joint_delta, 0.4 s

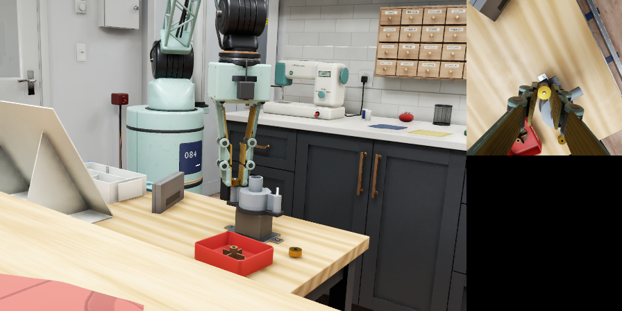R joints 37 44 95 0 41 1, 693 -493 948, 0 0 -100, 61 79 0, 23. Torso joints 153. Camera 1314 -1351 1196, -58 79 -19, 80 60 4

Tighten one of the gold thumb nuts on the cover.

R498500500496499902477
